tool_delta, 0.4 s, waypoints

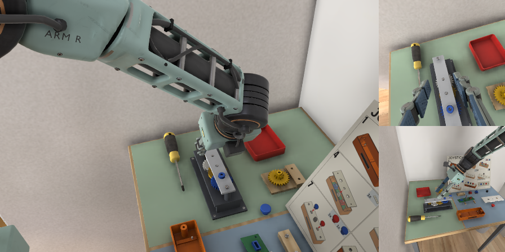R 21 518 547, -14 82 56, 97 0 25, 50. Base. Camera 652, -5 64 77, 100 7 0

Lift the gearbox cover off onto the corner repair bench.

R478500534
